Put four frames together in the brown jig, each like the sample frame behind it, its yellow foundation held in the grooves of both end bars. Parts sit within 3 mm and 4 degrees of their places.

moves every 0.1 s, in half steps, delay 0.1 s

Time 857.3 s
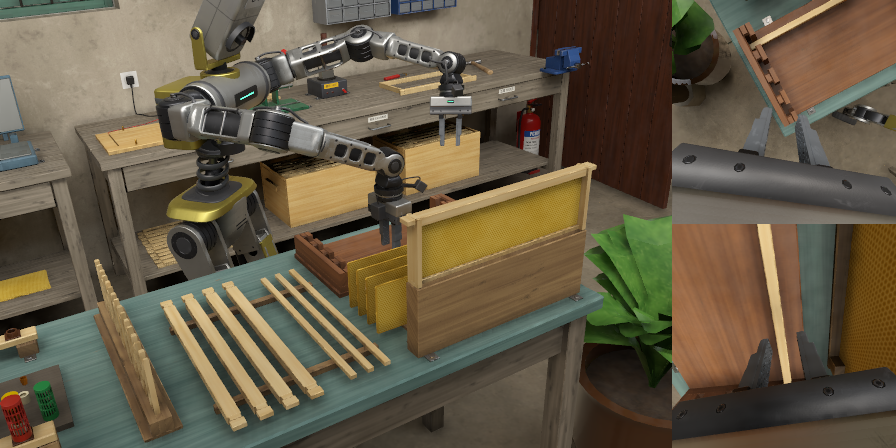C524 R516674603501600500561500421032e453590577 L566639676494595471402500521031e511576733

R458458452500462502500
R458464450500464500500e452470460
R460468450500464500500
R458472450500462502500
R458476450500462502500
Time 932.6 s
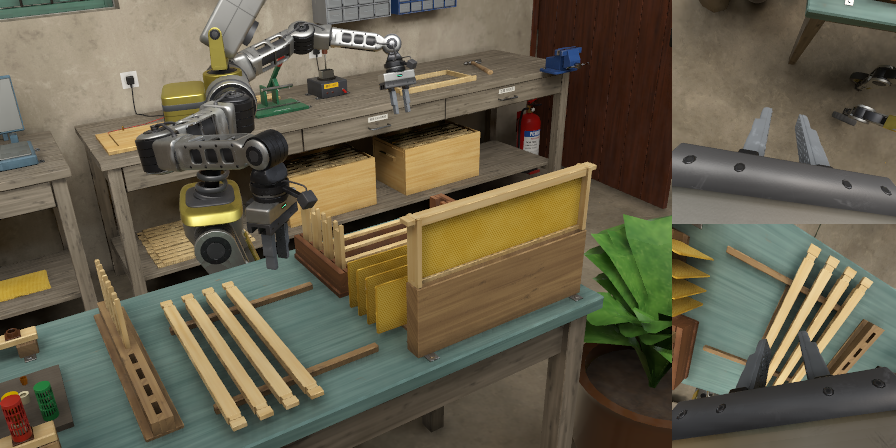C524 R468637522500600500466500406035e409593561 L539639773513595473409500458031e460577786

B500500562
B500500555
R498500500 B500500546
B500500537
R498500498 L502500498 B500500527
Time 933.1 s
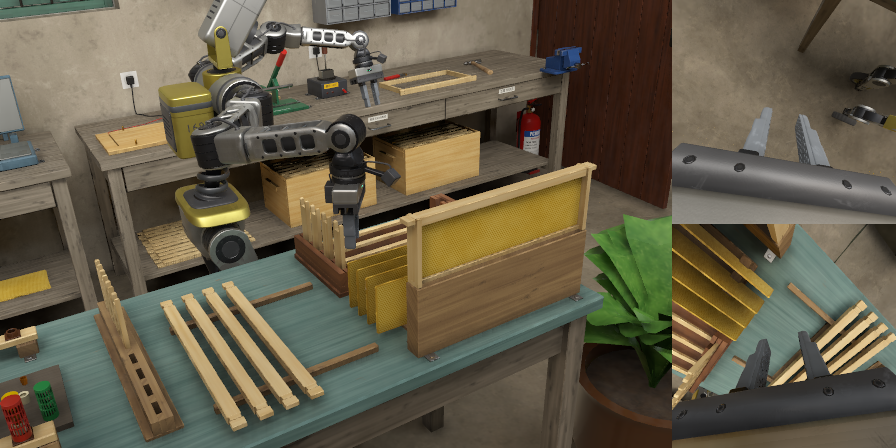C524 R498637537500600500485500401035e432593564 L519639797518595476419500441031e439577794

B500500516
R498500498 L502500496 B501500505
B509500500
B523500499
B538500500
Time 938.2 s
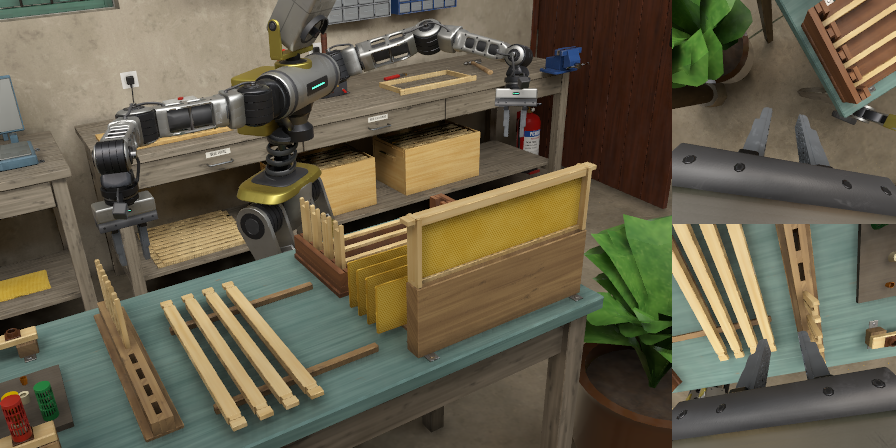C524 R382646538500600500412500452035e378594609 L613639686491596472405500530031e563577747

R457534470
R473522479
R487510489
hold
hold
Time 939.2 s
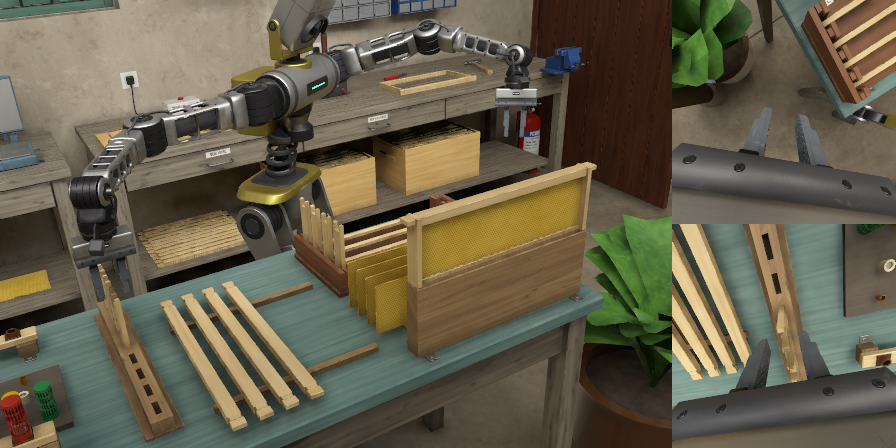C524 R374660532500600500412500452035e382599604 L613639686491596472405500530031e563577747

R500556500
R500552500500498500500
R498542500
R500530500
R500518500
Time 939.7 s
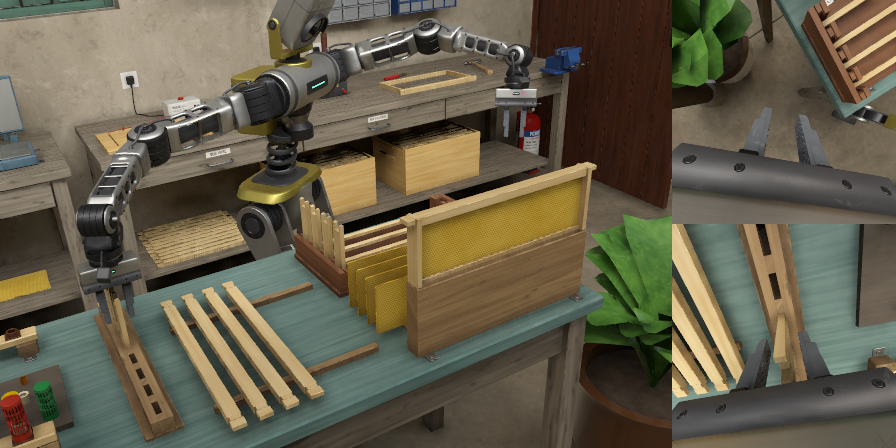C524 R374672532500600500413500451035e384603602 L613639686491596472405500530031e563577747

R500510500
hold
hold
R502498500500500500464
hold
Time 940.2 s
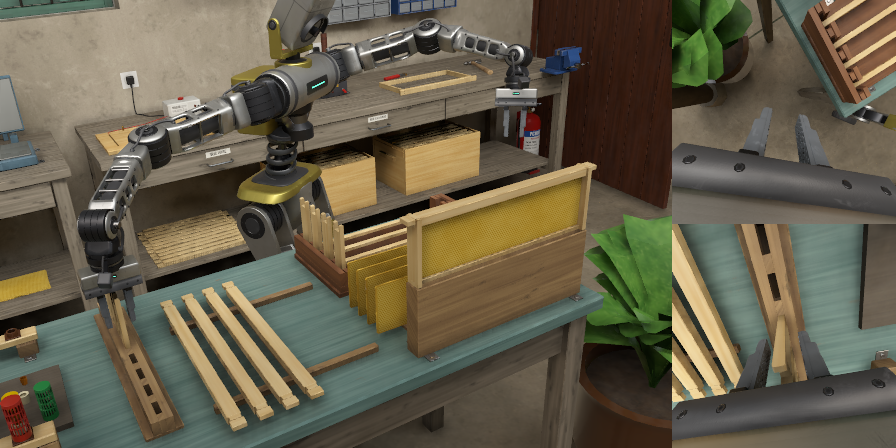C524 R374673532500600500413500451027e384603602 L613639686491596472405500530031e563577747

hold
hold
hold
hold
R498476500
R500450500
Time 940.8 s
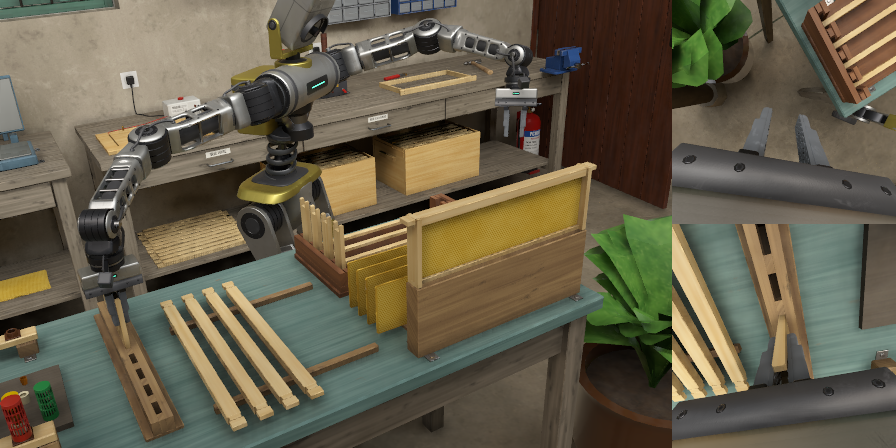C524 R374672532500600500413500451009e384602602 L613639686491596472405500530031e563577747

R502436502
R510436506e485482517
R535448526e472488535
R566462547e464492548
R581470560
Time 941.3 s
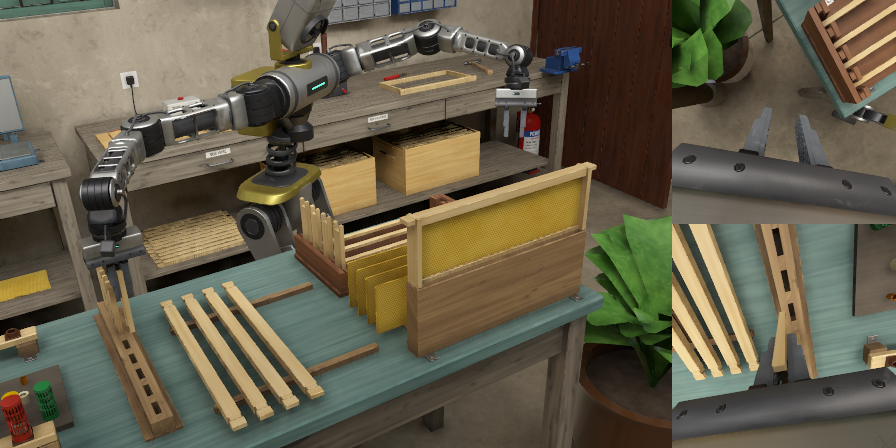C524 R382657537499600500413499451009e378598610 L613639686491596472405500530031e563577747

R587476562
R587474562500492498500
R587472562502482498500e485496527
R587470562502472498500e489500517
R587468560502464500500e493500512
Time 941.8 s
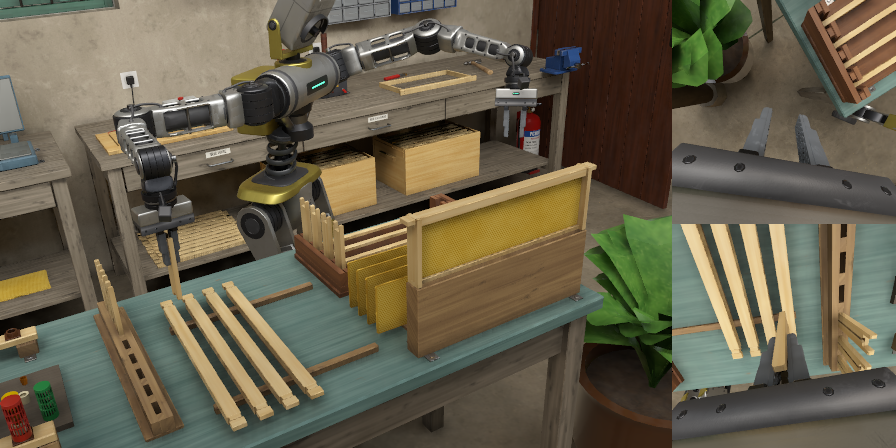C524 R405649554499600499419499441009e372596619 L613639686491596472405500530031e563577747

R585466560502458500500
R585464562502456498500
R585464562502456498500
R585466562502454498500e511504479
R585466560502452498500e515492473 Le500500498
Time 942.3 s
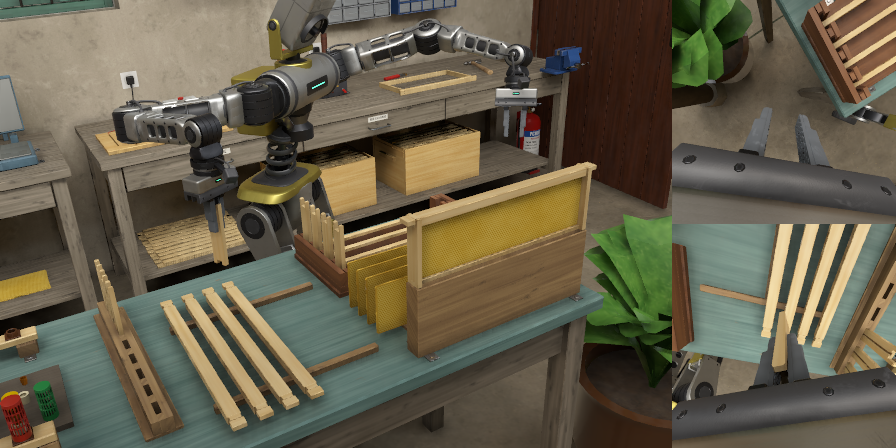C524 R427639571499600499448499414009e373594617 L613639686491596472405500530031e563577747

R587466560500452498500e520478467
R587468564502452500500e526486455
R585470564502450500500e535498446
R585474562502450500500e545502436
R585476562502450500500e562506427
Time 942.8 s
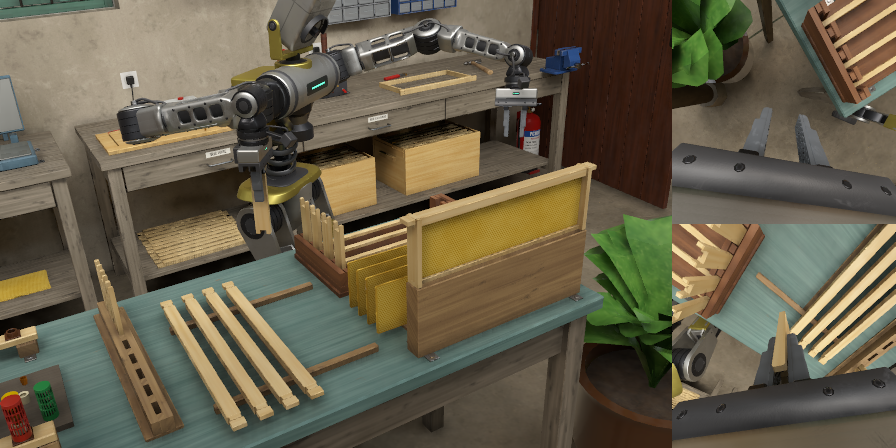C524 R450631588499600499492499400009e382592604 L613639686491596472405500530031e562577747

R587480564500450498500e578508424
R587484566500450498500
R585488566502448500500
R585492566502448500500
R585496566500450500500
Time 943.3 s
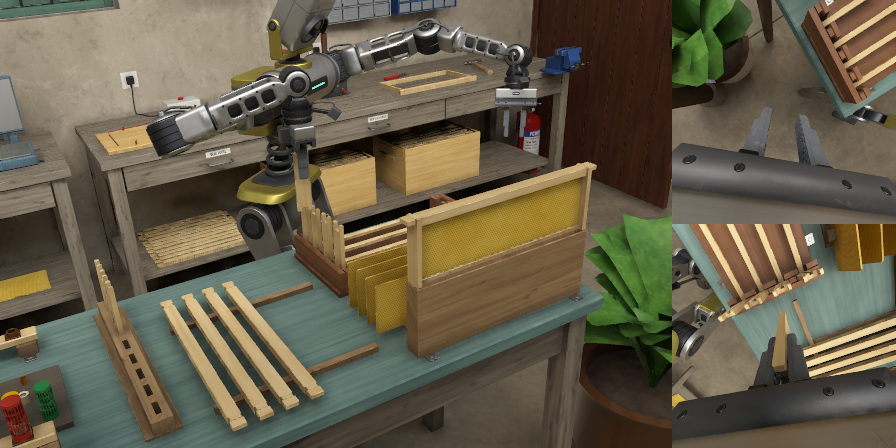C524 R473627605500600500539500408009e408593584 L613639686491596472405500530031e562577747

R587500568500450500500e636504457
R587504568502448500500
R585506568500448498500
R585510568500448498500
R585514570502450500500e624492512
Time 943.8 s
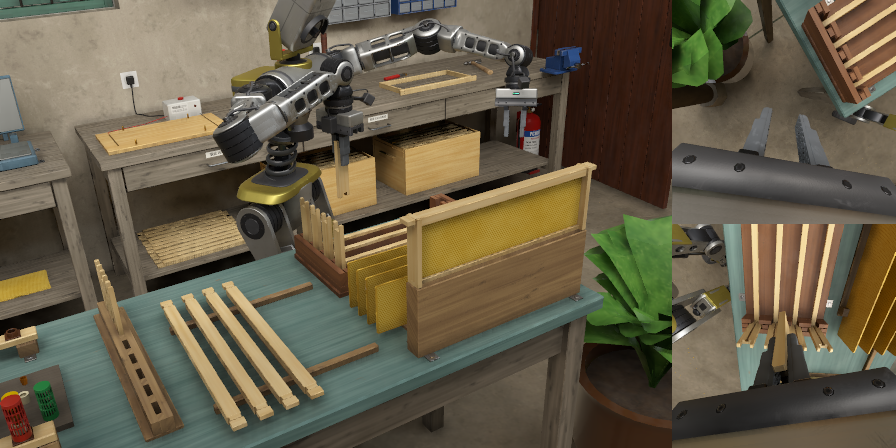C524 R496628624500600499577500437009e446595577 L613639686491596472405500530031e562577747

R583518570502450500500e611476522
R583518568500450498500e605482529
R583522568500450498500
R583524568500452498500
R581526568500452498500
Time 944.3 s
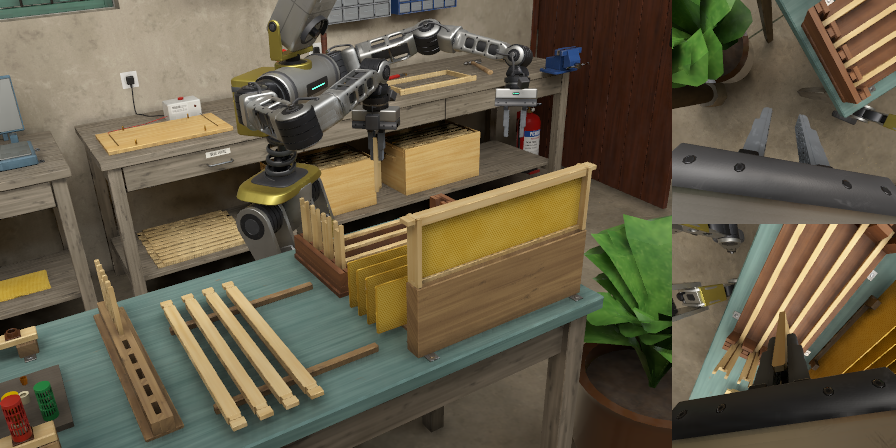C524 R519633643500600499598500478009e476593587 L613639686491596472405500530031e562577747

R581528568502452498500
R581530566502454500500
R581532566500456500500
R579534568500456498500
R579534566500458498500
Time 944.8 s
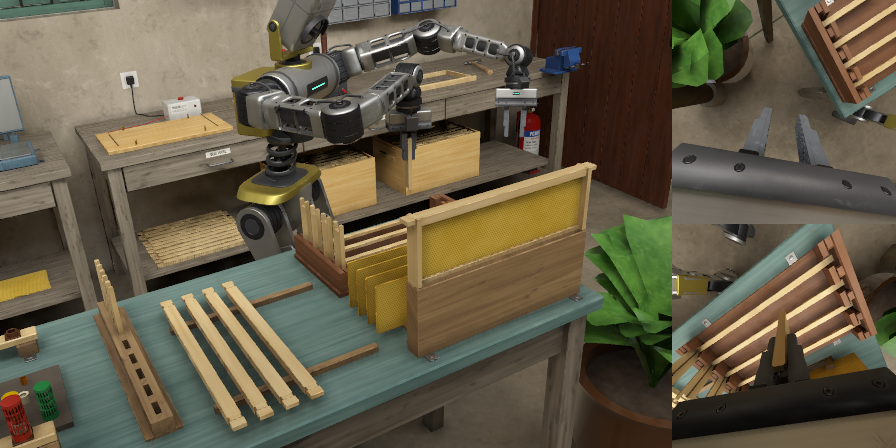C524 R540642661499600499598501521009e497596604 L613639686491596472405500530031e562577747

R579536564502460498500
R579540566502462498500
R575544562500474498500
R569544556500488498500
R546540534
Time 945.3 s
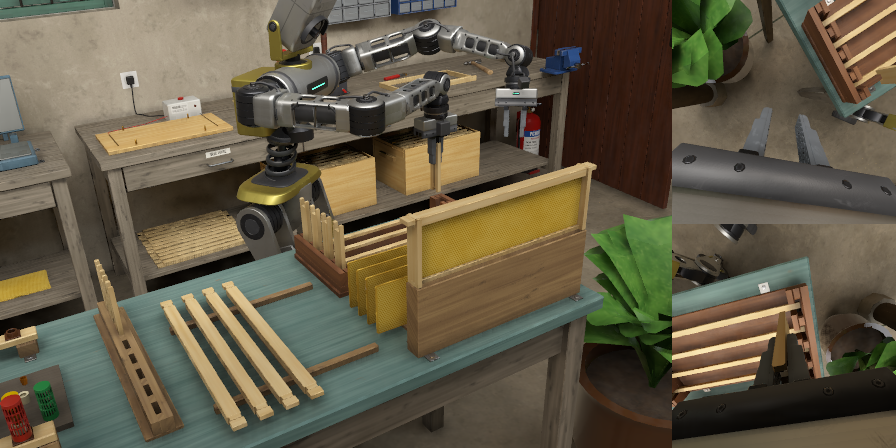C524 R560653679499600499588501547009e510600627 L613639686491596472405500530031e562577747

R521536513
R506522500
hold
hold
hold
R502502498
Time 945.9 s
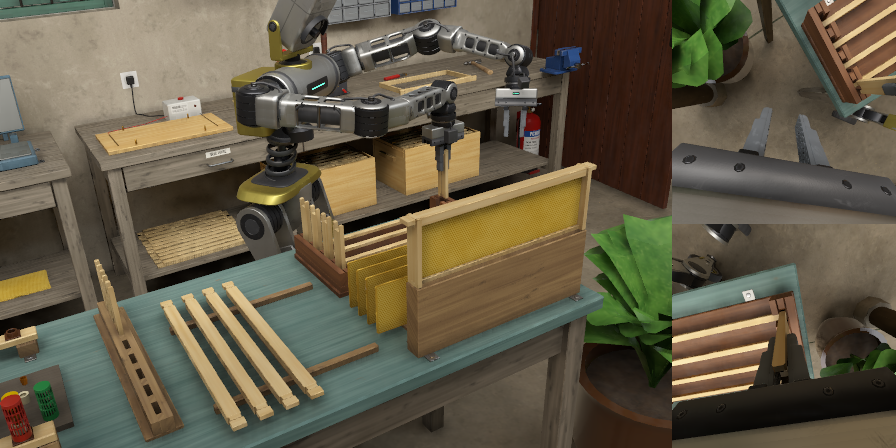C524 R563658680500600500588500547009e511603630 L613639686491596472405500530031e562577747

R502508498
R502518500
R500528500
R500532498
R500534498
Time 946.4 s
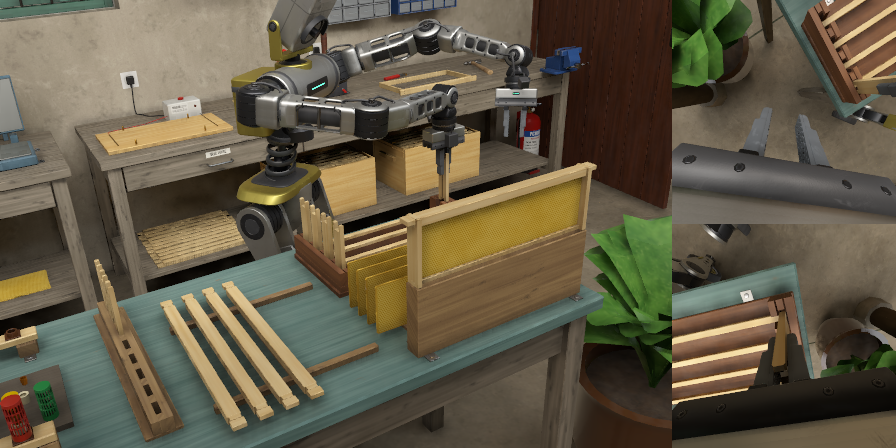C524 R563662680500600500588500547009e510605631 L613639686491596472405500530031e562577747

R500530500
R500526500
R500516500
hold
hold
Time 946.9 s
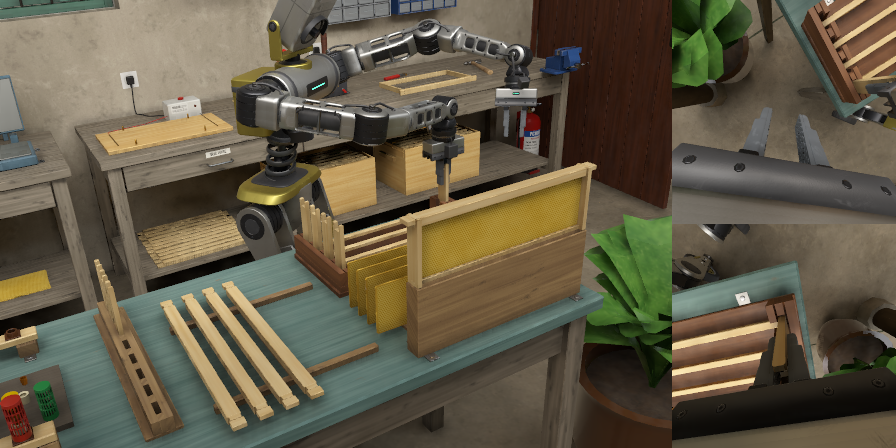C524 R563668680500600500588500547009e510608631 L613639686491596472405500530031e562577747

R500502500500500502527
hold
hold
hold
R500486500
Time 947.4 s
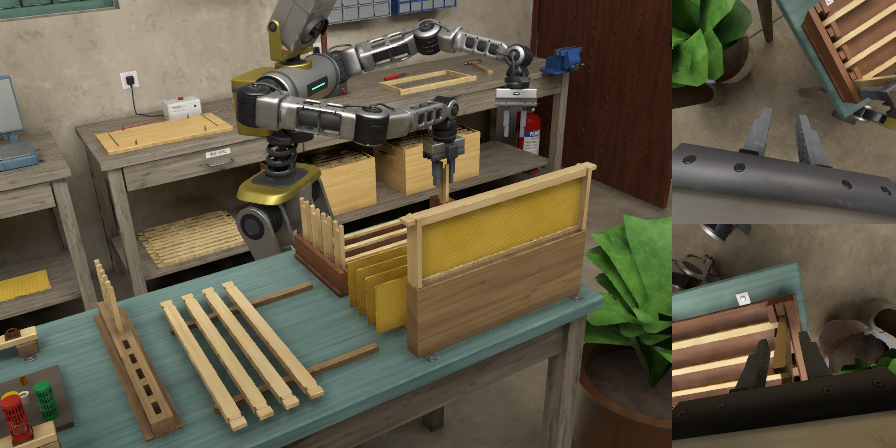C524 R563668680499600500588501547036e510608631 L613639686491596472405500530031e562577747

R502460500
R502440500
R500430500
R492430494
R483434483
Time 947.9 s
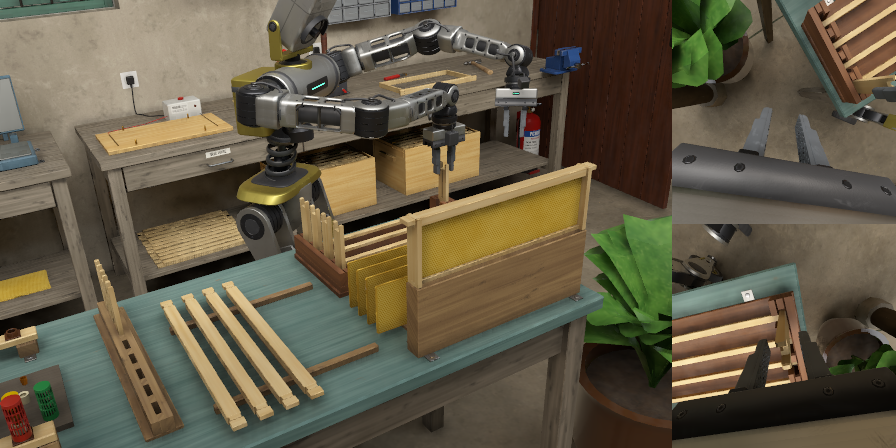C524 R563655680500600500588500547036e511600630 L613639686491596472405500530031e562577747

R466448462500506500500
R443466439500514500500
R426482422500526500500
R420488418500538500500
R420490420500546500500
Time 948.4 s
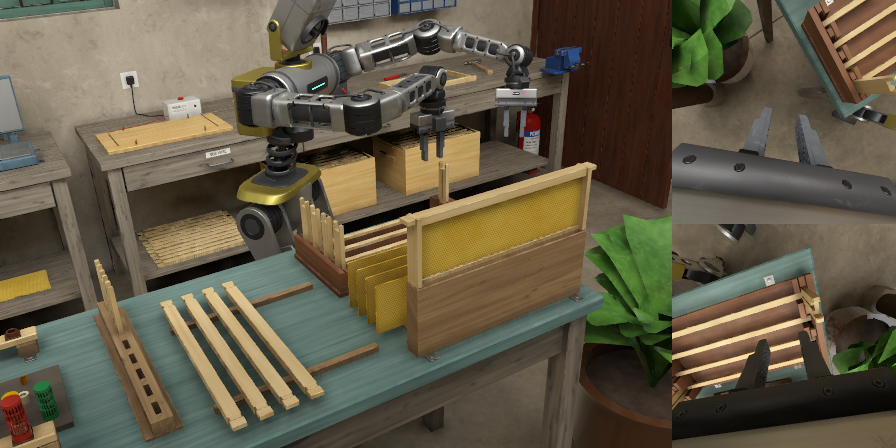C524 R549645666500600500594500534036e500597609 L613639686491596472405500530031e562577747

R420494422500550502500
R420496422500552502500
R418498422500554502500
R418500422502554502500
R416500424502556502500
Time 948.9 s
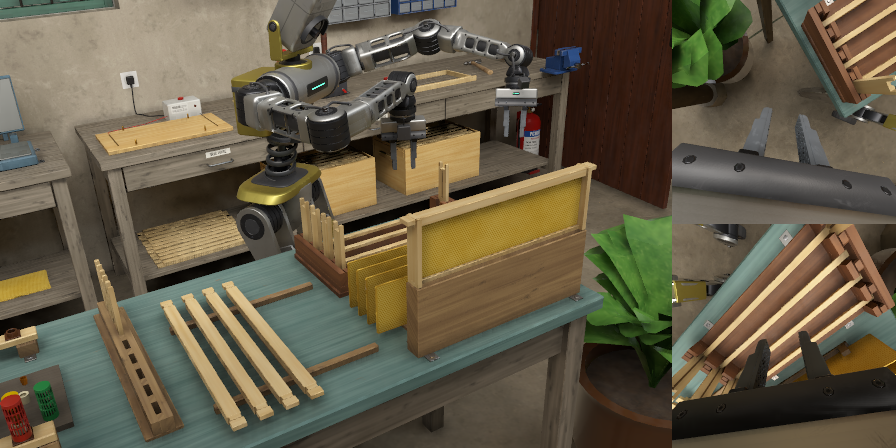C524 R527643645501600500599499487036e478598588 L613639686491596472405500530031e562577747

R416500424500558502500
R416502426498558502500
R413504428500558502500
R413504428500558500500
R413502430500560500500
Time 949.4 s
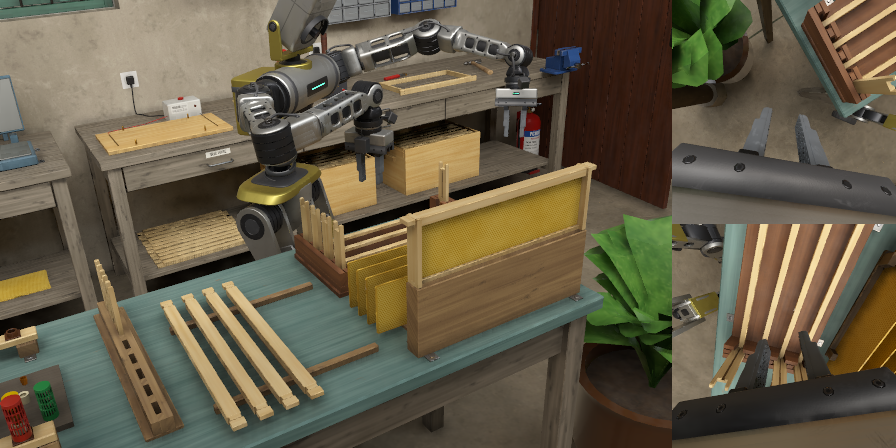C524 R504643624501600500579500438036e446598577 L613639686491596472405500530031e562577747

R411504432500560502500
R409506431500560502500
R409506431500560502500
R409504433500560500500
R409506437498558500500
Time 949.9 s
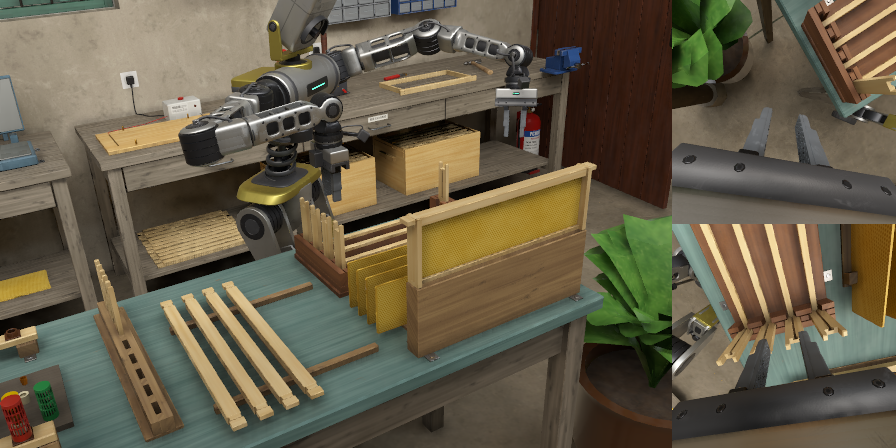C524 R480644606501600500533500406036e408595584 L613639686491596472405500530031e562577747

R407506439498558502500
R405508439500558502500e400488575
R405508439500558500500
R405508441500558500500
R403508443500556502500
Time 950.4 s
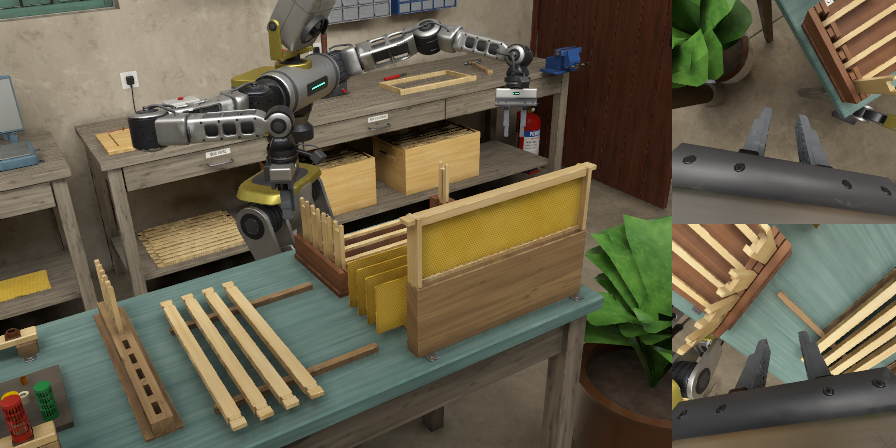C524 R455646589501600500479500402036e382591605 L613639686491596472405500530031e562577747

R403508443500554502500e453496568
R403506445500554502500e461498562
R401508447500552500500e469498557
R400508449498550500500e478500547
R400508449498550502500
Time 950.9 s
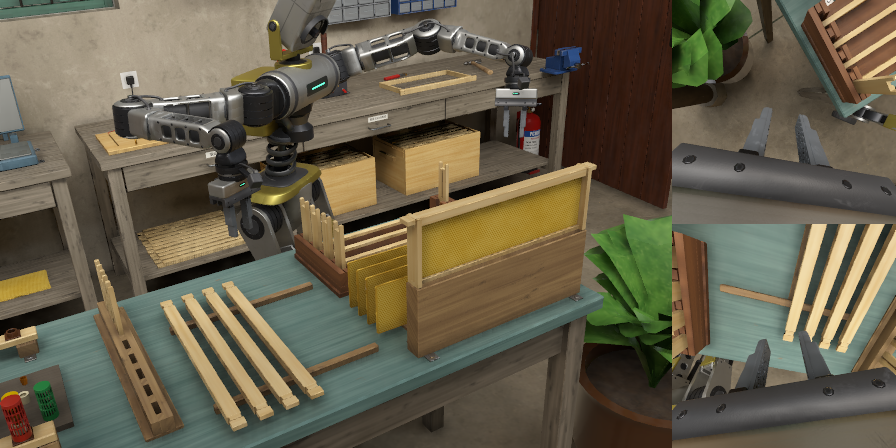C524 R428648574500600500434501425036e372590621 L613639686491596472405500530031e562577747

R400508449500546502500
R400506449500538502500
R400506451500526500500e495506512
R400506453e498508506
R400506453e500510498
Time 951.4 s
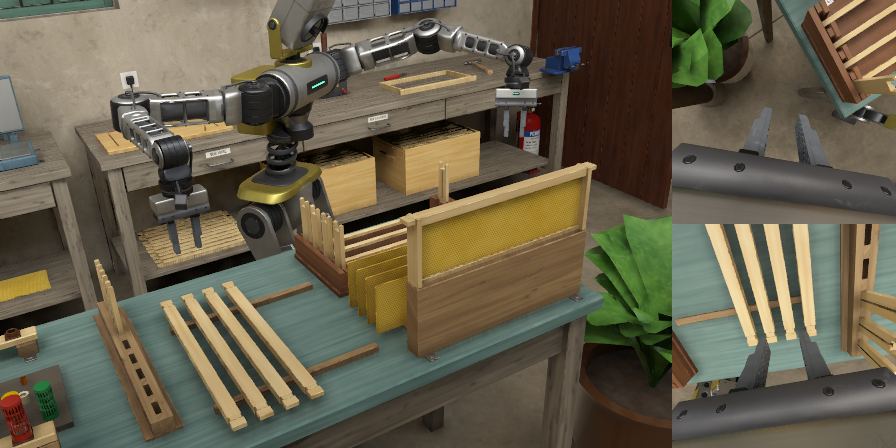C524 R401650561500600501412501452036e370591626 L613639686491596472405500530031e562577747

R400504451498500502500e505506486
R400506451e509504476
R402506453e514506467
R416504460e514510469
R441502469
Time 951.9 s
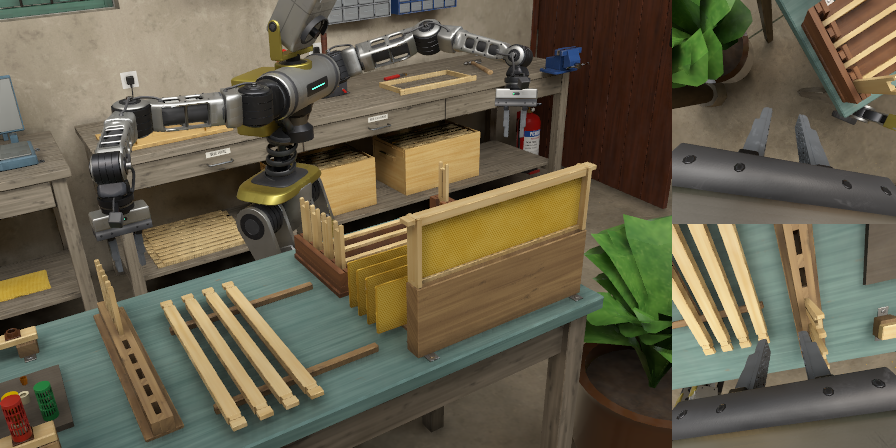C524 R374652548500600500412500453036e372593620 L613639686491596472405500530031e562577747

R467502480
R488502491
hold
hold
R500500500
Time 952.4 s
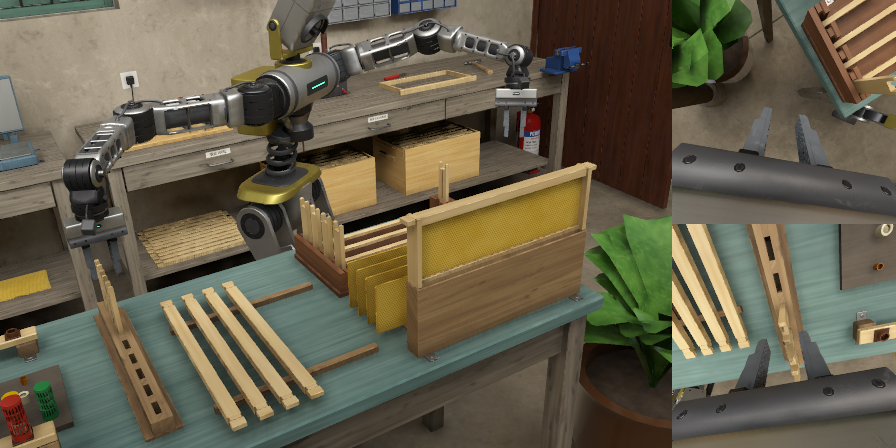C524 R367652545500600500412500452036e373593617 L613639686491596472405500530031e562577747

R500512498
R500532498
R500548498
R500556500
R500556500
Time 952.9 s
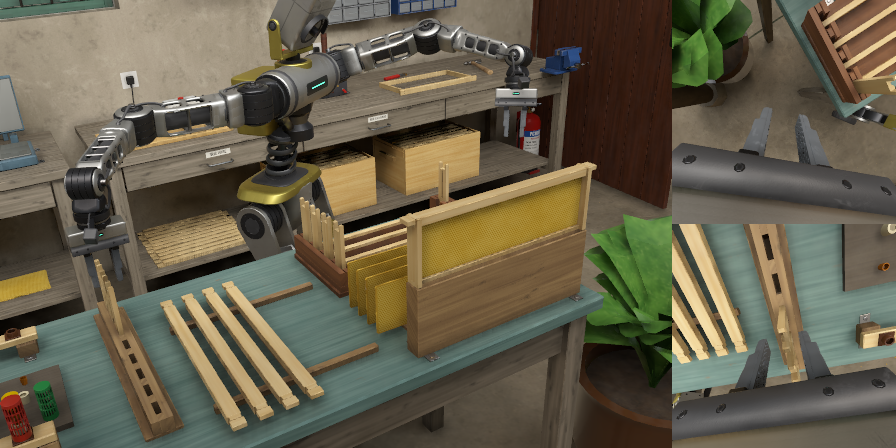C524 R367660545500600500412500452036e374596616 L613639686491596472405500530031e562577747

R500554500
R500548500
R500536500500498500500
R500524500
R500512500
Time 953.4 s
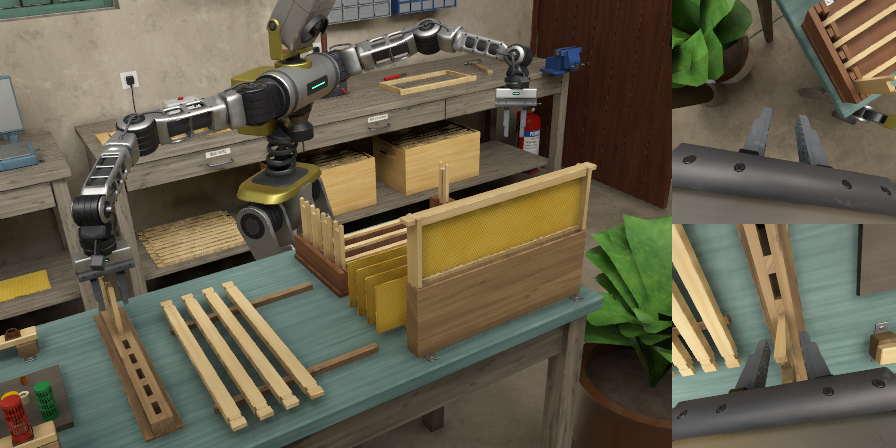C524 R367672545500600500413500451036e375600615 L613639686491596472405500530031e562577747

R500506500e500512500
Re500508502
R500500500
hold
R500500500500500500464
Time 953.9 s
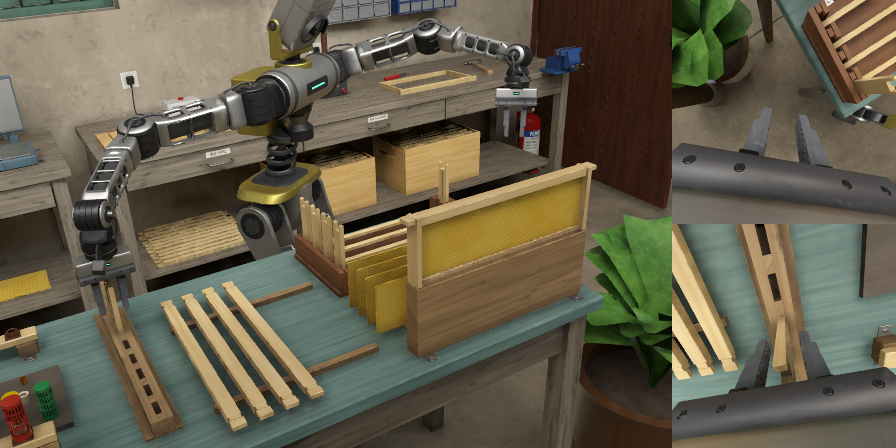C524 R367673545500600500413500451036e375601615 L613639686491596472405500530031e562577747

hold
hold
hold
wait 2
R500474500
R502448500
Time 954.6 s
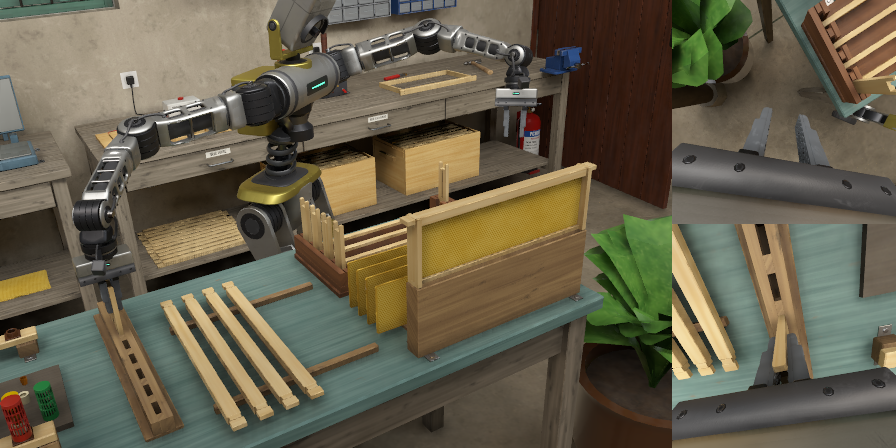C524 R367673545500600500413500451009e375600615 L613639686491596472405500530031e562577747

R504436502
R512440503
R548462504e494488510
R586484508
R604496511
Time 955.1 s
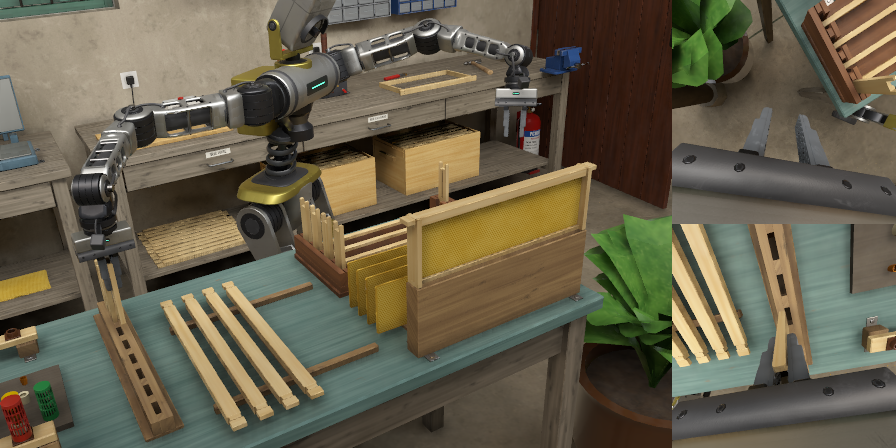C524 R375660545500600499413499451009e373595618 L613639686491596472405500530031e562577747

R607498513
R609494515500498498500e504496492
R609490517500492498500e509502482
R607488517500478500500e511500481
R607488517500464500500e517498471
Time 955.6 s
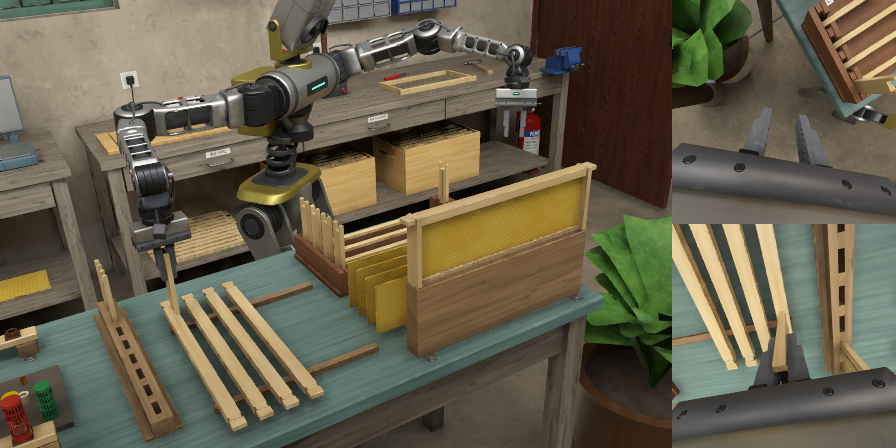C524 R404658550500600499415499447009e375594615 L613639686491596472405500530031e562577747

R605486521502456500500e517498471
R605484523502452498500e522500467
R605484523500448498500e526500463
R605484525500448500500e532504458
R605482527500446500500e538504454
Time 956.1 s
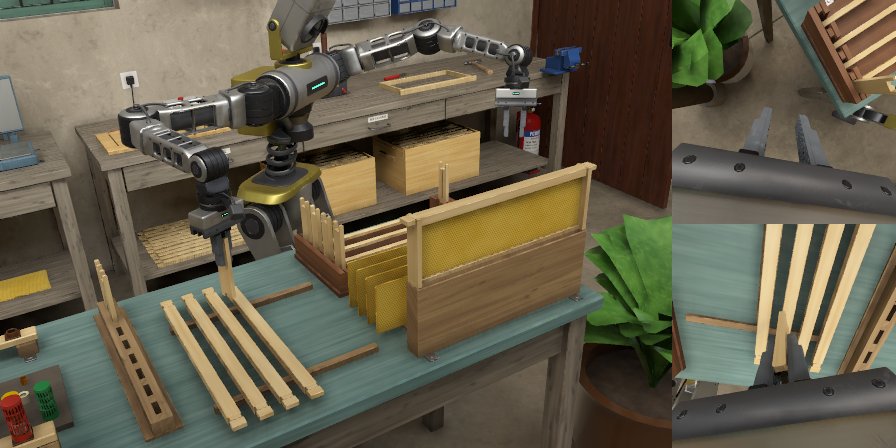C524 R432654556500600499445499416009e382594605 L613639686491596472405500530031e562577747

R605484529500446500500
R602484533500444500500
R602484535502444500500
R602486537502442498500
R600488539500442498500
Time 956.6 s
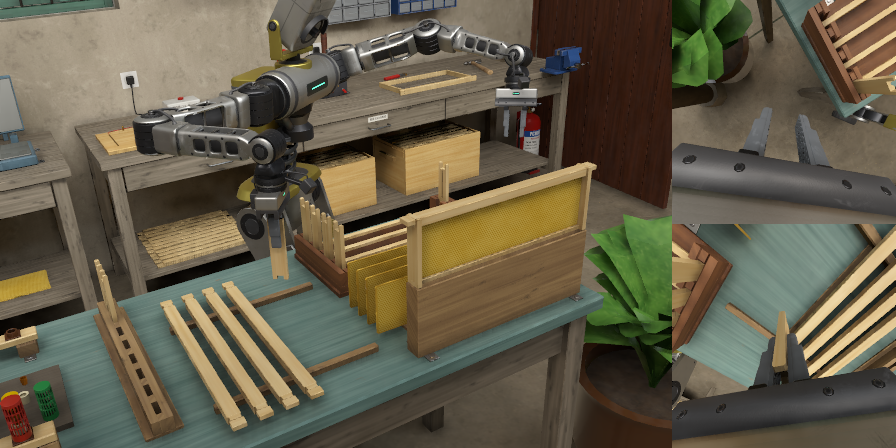C524 R461649564500600500494500400009e396594591 L613639686491596472405500530031e562577747

R598490543500442500500
R598490545500442500500
R598494549500440500500
R595494553500440500500
R593498555500442500500e589502472
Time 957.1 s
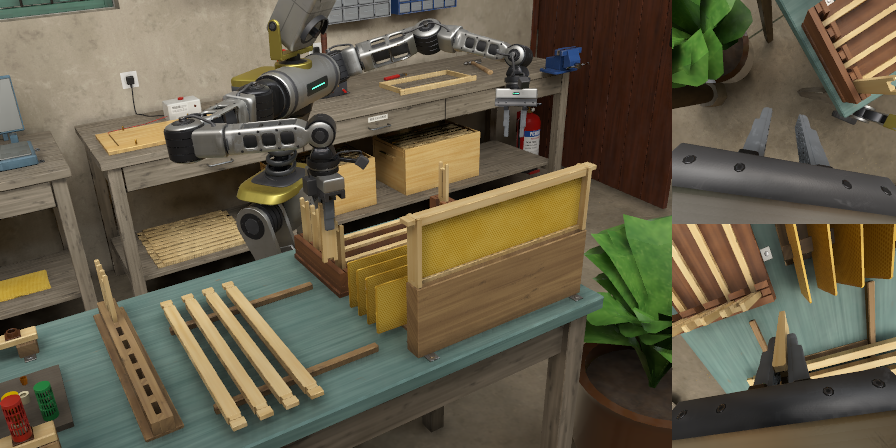C524 R487647577500600499549500413009e418596580 L613639686491596472405500530031e562577747

R591500557500442498500e593498479
R591502563502442498500e595498485
R587502566502442500500
R585504566500442500500
R583508570500442498500
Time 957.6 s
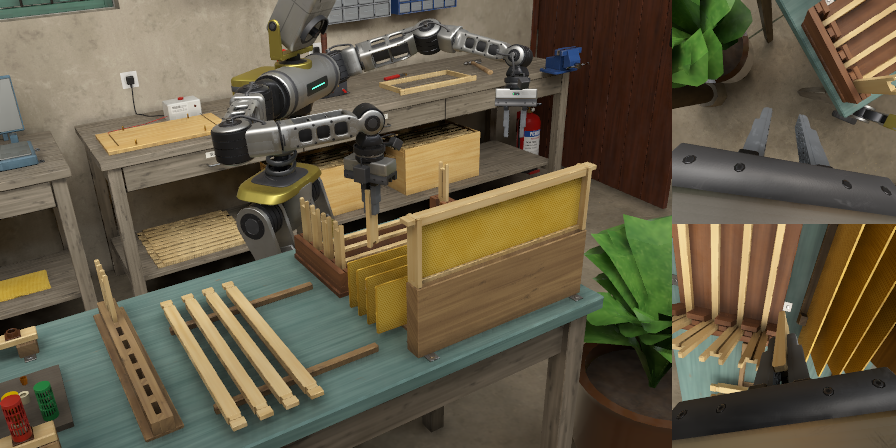C524 R512647593499600500587500451009e444597577 L613639686491596472405500530031e562577747

R580510574500444498500
R578510576500446500500
R574510578500446500500
R572512580500448498500
R570512582500450498500
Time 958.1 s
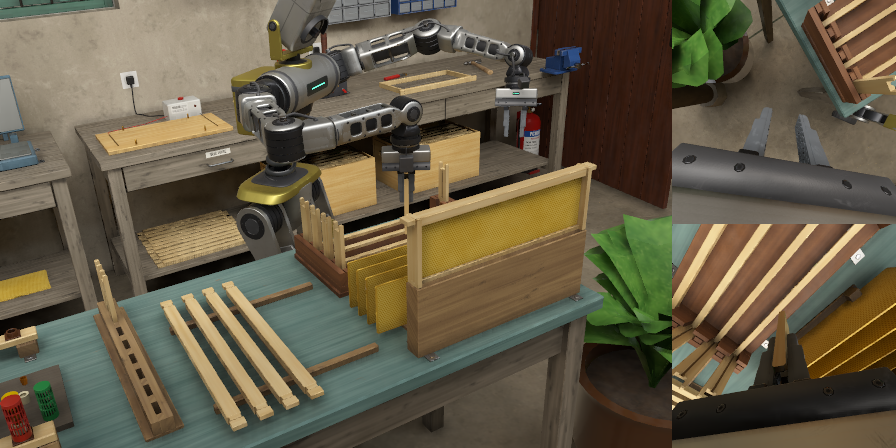C524 R533650614500600500600500501009e470599584 L613639686491596472405500530031e562577747

R568512583500450500500
R566512585500452500500e585498556
R564510589500458498500
R562508589500470498500
R560508589500484500500
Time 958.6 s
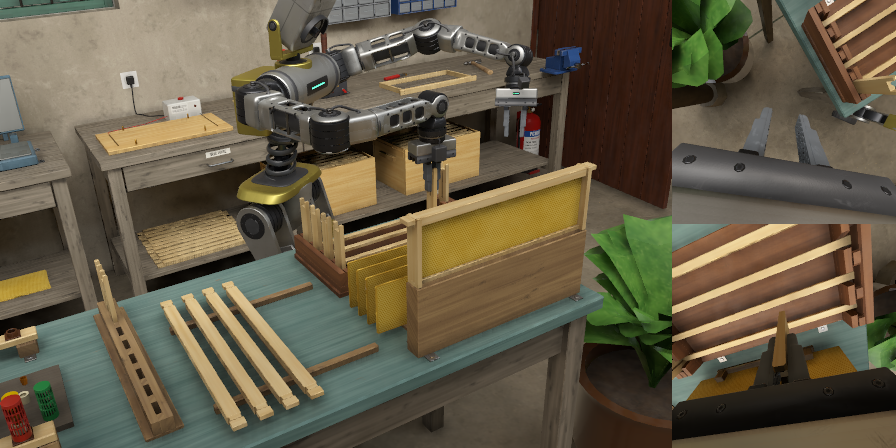C524 R551653637500600500590500543009e493599600 L613639686491596472405500530031e562577747

R560504591
R557502593
R556502591
R550504583
R533514556
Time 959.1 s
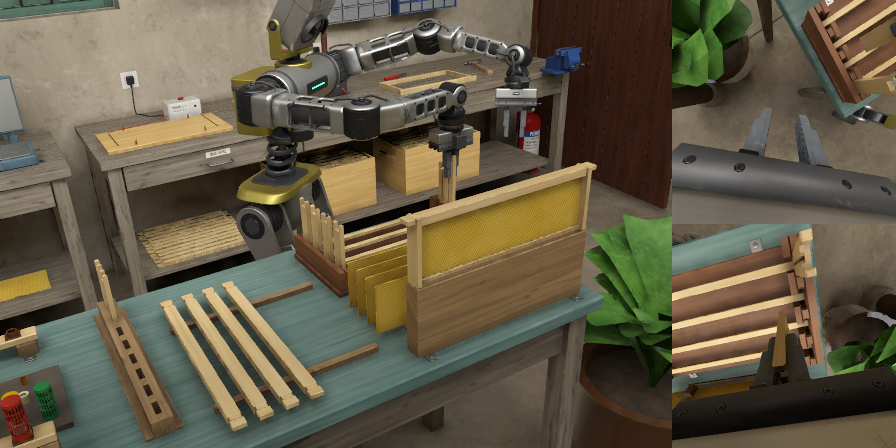C524 R566654662499600500588501547009e508599623 L613639686491596472405500530031e562577747

R515522525
R504518504
hold
hold
hold
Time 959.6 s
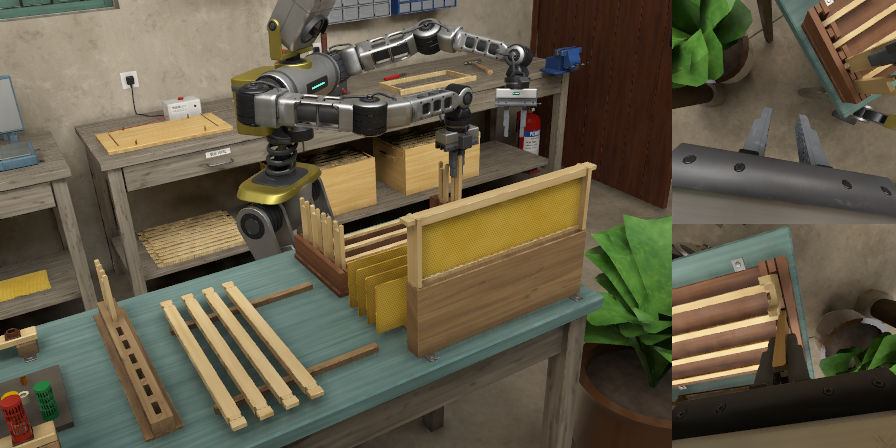C524 R570658667500600500588500547009e510601627 L613639686491596472405500530031e562577747

R502502500
R502508500
R500520500
R500528500
R500532500
R500532500
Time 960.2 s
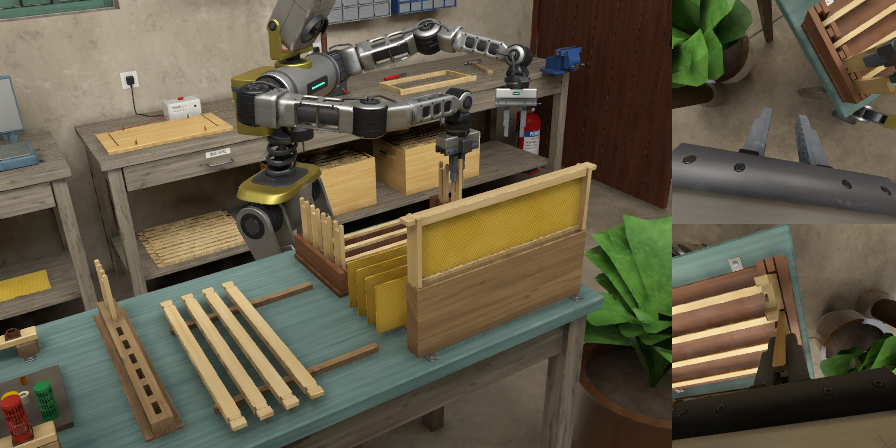C524 R570662667500600500588500547009e510604628 L613639686491596472405500530031e562577747

R500530500
R498526500
R498516500
hold
hold
